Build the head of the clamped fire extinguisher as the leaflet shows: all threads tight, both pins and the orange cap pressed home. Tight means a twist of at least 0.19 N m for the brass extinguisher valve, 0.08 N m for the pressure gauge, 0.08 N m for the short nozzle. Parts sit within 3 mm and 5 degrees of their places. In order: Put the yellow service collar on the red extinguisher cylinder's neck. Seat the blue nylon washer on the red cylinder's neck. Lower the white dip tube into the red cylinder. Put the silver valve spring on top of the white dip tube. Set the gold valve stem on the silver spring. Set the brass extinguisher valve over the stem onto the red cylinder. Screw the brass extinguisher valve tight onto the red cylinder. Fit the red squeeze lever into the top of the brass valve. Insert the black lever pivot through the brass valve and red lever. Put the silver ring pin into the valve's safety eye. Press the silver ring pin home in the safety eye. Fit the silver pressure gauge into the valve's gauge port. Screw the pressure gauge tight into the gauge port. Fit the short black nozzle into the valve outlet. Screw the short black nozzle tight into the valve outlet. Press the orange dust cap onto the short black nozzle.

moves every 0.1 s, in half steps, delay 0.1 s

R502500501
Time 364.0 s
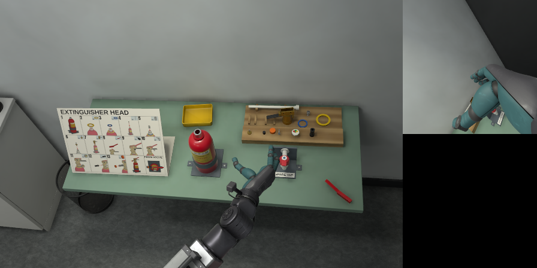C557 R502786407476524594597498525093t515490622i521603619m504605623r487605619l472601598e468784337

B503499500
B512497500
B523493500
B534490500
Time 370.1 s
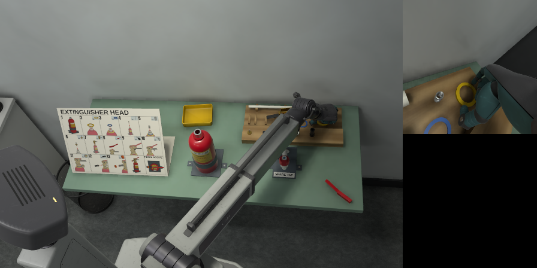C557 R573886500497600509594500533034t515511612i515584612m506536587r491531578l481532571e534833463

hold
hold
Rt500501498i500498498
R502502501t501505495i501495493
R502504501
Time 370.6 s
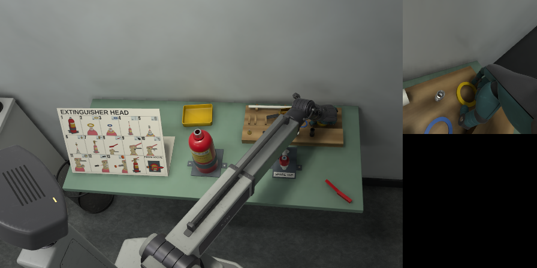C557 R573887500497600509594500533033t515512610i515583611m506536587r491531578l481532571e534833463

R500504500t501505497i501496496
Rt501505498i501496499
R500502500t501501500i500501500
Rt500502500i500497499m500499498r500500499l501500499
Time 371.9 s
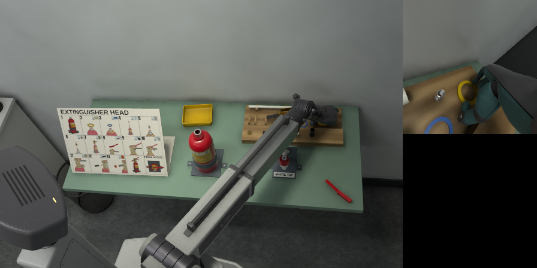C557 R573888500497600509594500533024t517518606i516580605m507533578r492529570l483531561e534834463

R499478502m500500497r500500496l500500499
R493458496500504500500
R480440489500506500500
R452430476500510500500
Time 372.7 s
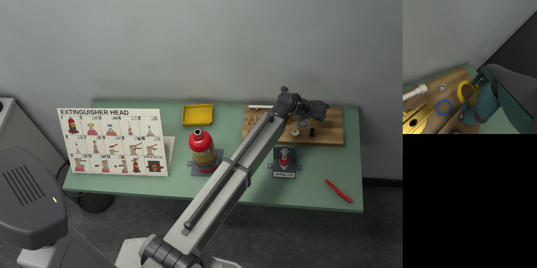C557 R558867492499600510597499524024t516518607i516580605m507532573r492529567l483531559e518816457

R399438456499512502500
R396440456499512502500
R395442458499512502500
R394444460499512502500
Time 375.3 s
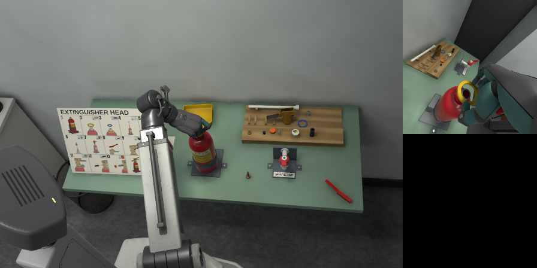C557 R451825459503599509597499475024t516518607i516580605m507532573r492529567l483531559e424782434

hold
hold
R502522501497500503500
R502542501495500503500
R502538501
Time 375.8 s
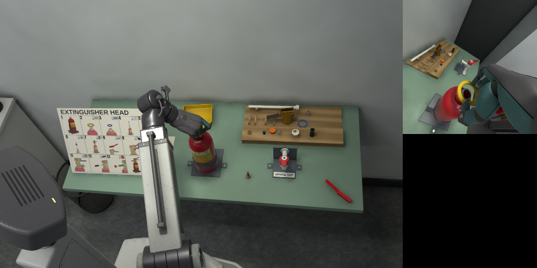C557 R451826459503600509597500475024t516518607i516580605m507532573r492529567l483531559e425783434

R502524501
R502518501
R502516501
R502510501
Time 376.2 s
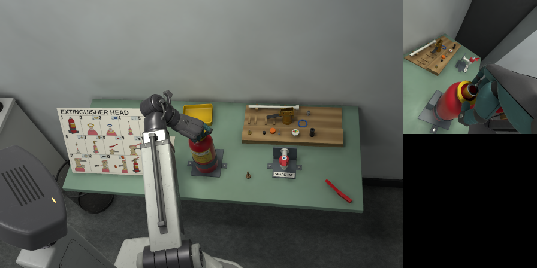C557 R451833459502600507597500475024t516518607i516580605m507532573r492529567l483531559e425788435

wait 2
Rt499503499i500496499
R503504503t500501500i500499500r500500499
Rt500499500i500500501r500500501
Ri500501501r499500500
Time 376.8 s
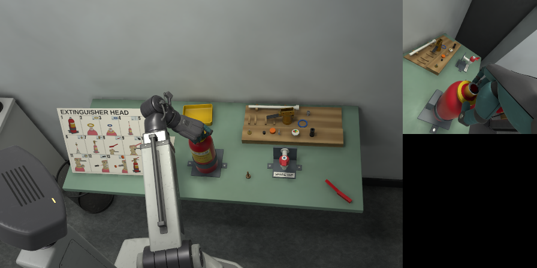C557 R451834459502600507597500475024t516518607i516580605m507532572r492529567l483531559e425789435

Rt500498500i500502502r500500499
Rt500498501i500502503m500500501r500500499
R502500504t500497501
R502486504
R500468503
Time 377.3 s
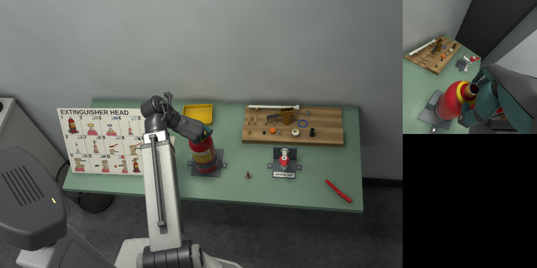C557 R451834459502600507597500475027t516515607i516582609m507532572r492529567l483531559e425789435

R502458501t500499501m500501505r500500503l500500502
R503460500m500502509r499502505l499501505
R504474501m500503509r499502506l500500505
Ri499500500m499503508r499502506l500500506
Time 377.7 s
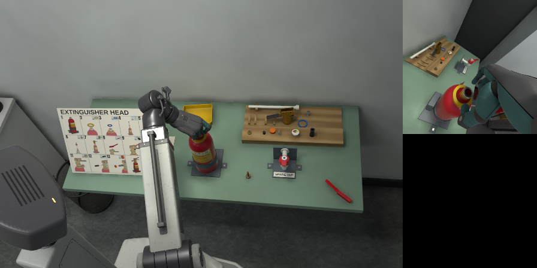C557 R451826459502600507597500475029t516513608i516582609m507533578r492529570l483531561e425783435

Rl500500505
Rm500501503r500501503
R506500502t500502498i501498497m500501502r500500502l500502504
R524498509503498503500t499501500i500499500
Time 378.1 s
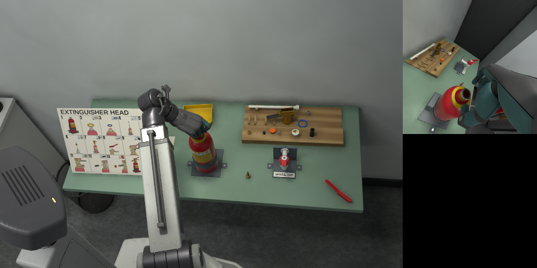C557 R451825459502600507597500475031t516513609i515582609m506536585r491531577l482531567e425782435

R547494518506496502500t500506499i501493499m500499499r500500499l500501501
R577480526512494502500t500502499i500499498m500500501r501500500l500500501
R594466533516492503500t500503500i500497499m500499500r500500499
R606460538516492500500t501509498i502491496m500499497r500499496l501500498
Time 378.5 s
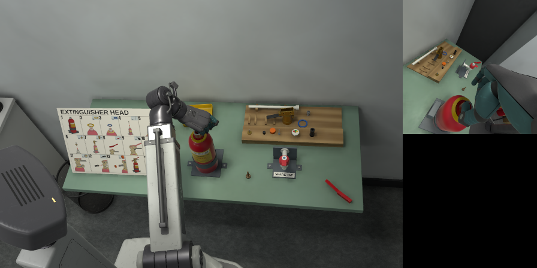C557 R460823463500599512597502478024t516517607i516577607m506536586r491531578l482532569e433780436

R611464541515492497500t501499500i500501500m500501500r499500500l500501501
R612476543514492496500t501505498i501497497m500500499r500500499l501500500
R615486542511490493500t500496500i499505500m500501502r500500502l500501502
R615502545506488492500
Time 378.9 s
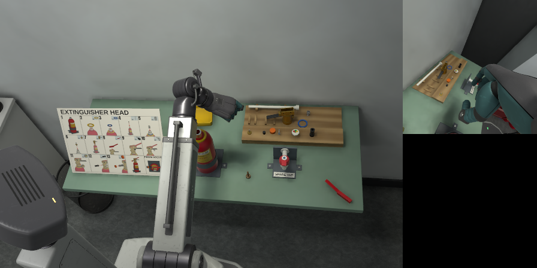C557 R483816472499598522599505484020t516521607i517575605m506536585r491531577l482532569e452774438

R614518544504488493500
R610534543501488493500m500500501
R605548542498488493500
R599562540495488496500
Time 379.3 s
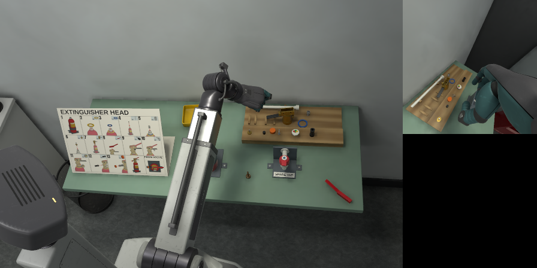C557 R508819481501597524600501493024t516518607i516578605m506536586r491531579l482533570e471777444

R595572536495488496500
R587582535494488498500
R582588533494488498500
R576594531494488498500
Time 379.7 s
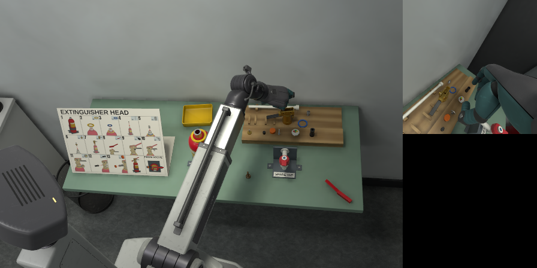C557 R528834489501598520600499503024t516518607i516578605m506536587r491531579l482533570e489789452

R568600527493488499500
R562606525492488501500
R558608524492486501500
R550610521494486501500
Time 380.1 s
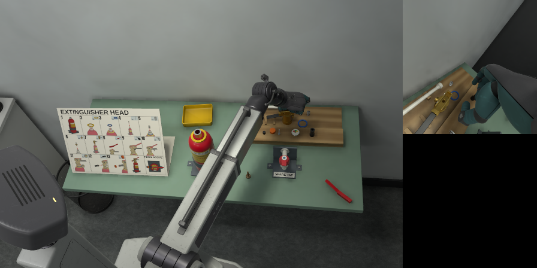C557 R543855495499599514599499512024t516518607i516578605m506536587r491531579l482533570e504806459

R540606517494488501500
R524588512497490500500
R511566506498492499500
R504536501
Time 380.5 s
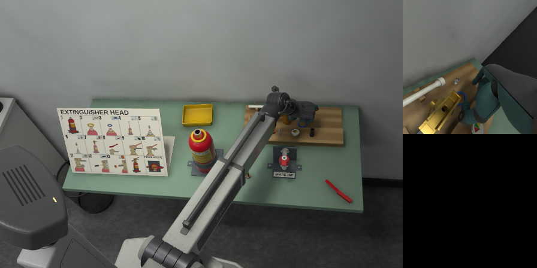C557 R552877498497599510598501521024t516518607i516578605m506536587r491531579l482533570e513824463

hold
hold
hold
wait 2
R497500500
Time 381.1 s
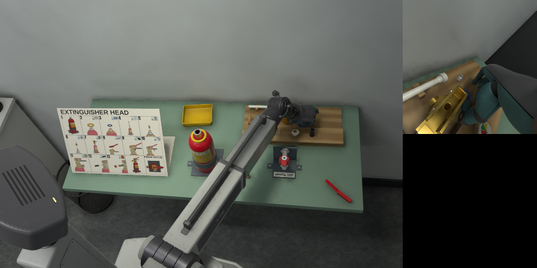C557 R552881498498600510597500523024t516518607i516578605m506536587r491531579l482533570e514828463

hold
hold
hold
R500510500
R500520500499500502500
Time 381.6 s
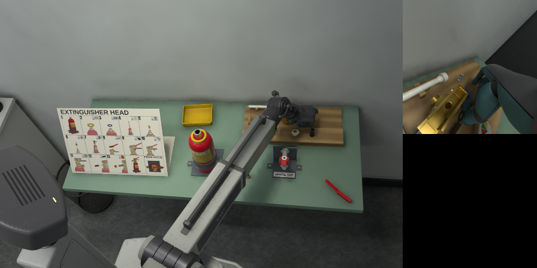C557 R552881498498599510597500523024t516518607i516578605m506536587r491531579l482533570e514828462

R500522500
R502522501
R502522501
R500520500
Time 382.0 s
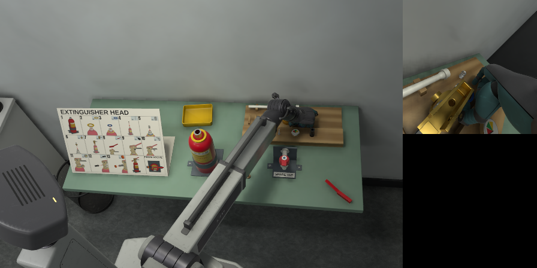C557 R552886498497600509597501523024t516518607i516578605m506536587r491531579l482533570e514832463

R500512500
hold
R500502500
hold
Rt500501499i500498500
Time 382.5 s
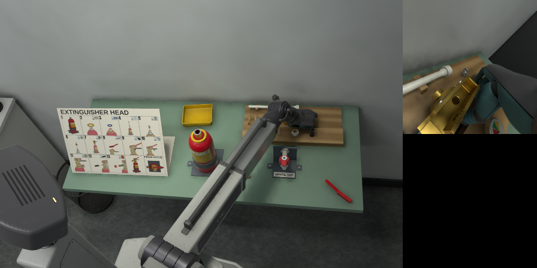C557 R552889498497600509597501523024t517518606i516578605m506536587r491531579l482533570e514834463

Rt500504498i500495500
R500502500500498500500t500504498i501495500
R500502500t500504499i500495500
R502502501t501505499i501495500
Ri501495500
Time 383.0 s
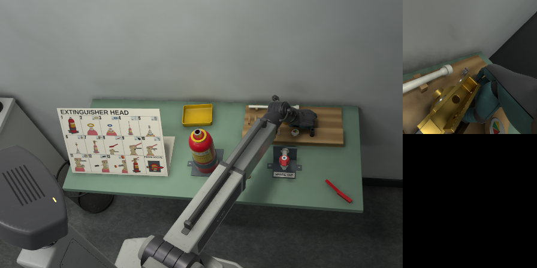C557 R552889498497600509597501523018t517522604i517573605m506536587r491531579l482533570e514834463

R500504500t500499500i500499500
Rt499502499i500497498m500499498r500500497l501499499
Rt500503499i501496498m500498496r500499496l501499496
Rt500504499m500498496r500499496l502499496
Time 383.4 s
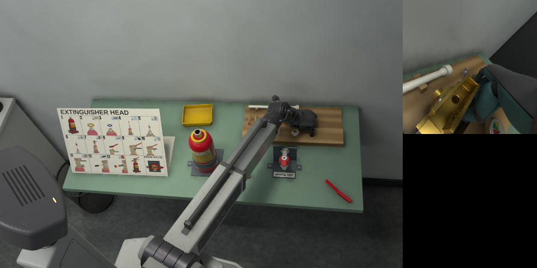C557 R552889498497600509597501523016t517523604i517572605m506536586r491531578l482532570e514835463

Ri500496500m500498496r500499496l502499496
R502500501t500504499m500498496r500499496l501499496
R502490501m500499496r500499496l501499496
R500476500i500496499m500499496r500499496l501500497
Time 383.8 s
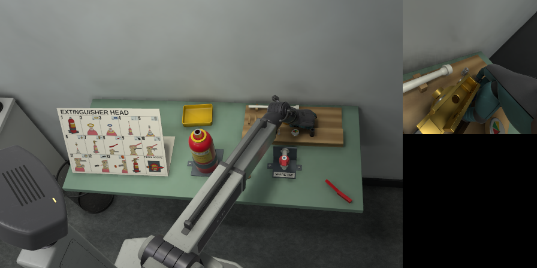C557 R552889498497600509597501523013t517524604i517570604m506533581r492530573l483531564e514834463

R501454496500504500500t501505498i501495498m500499496r500499496l501500497
R500432487500506500500m500499496r500499496
R493410471500508500500
R485398455499510502500
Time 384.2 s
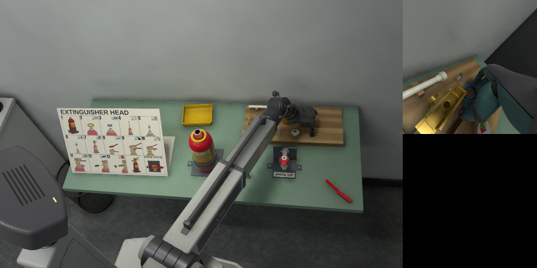C557 R552879497497600509598501521012t518524604i517570605m506532576r492529569l484531560e513826462

R475394446499512502500t499504499m500501498r500500497
R466396444500512500500
R453400444500512500500
R442406445497512500500
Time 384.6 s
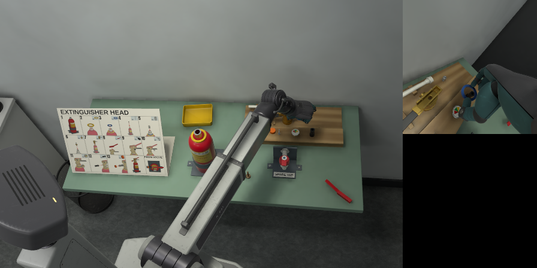C557 R547856486498599510599501513012t517524604i517570605m506532573r492528568l484531559e507807452

R429412447497512500500
R420418450500514500500
R410426455500512500500
R404434460499512502500
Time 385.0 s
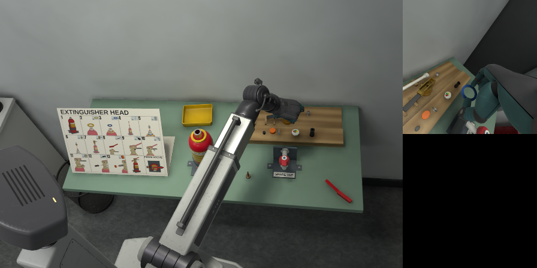C557 R532837474499599510600501503012t517524604i517570605m506533573r492528567l484531559e493790443

R397442465499512502500
R390450467499512502500
R386458472497512500500
R382464476497510500500
